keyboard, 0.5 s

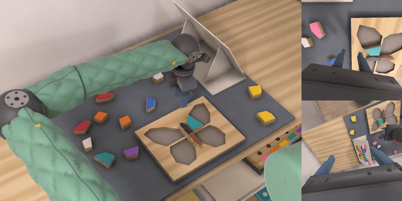R 351 662 1016, 0 100 0, -89 0 -47, 110. L 94 1018 911, 0 100 -1, 34 -1 -94, 38. Camera 1092, 0 75 66, 100 0 0

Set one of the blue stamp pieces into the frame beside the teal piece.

L> a87 f1 w129 e30
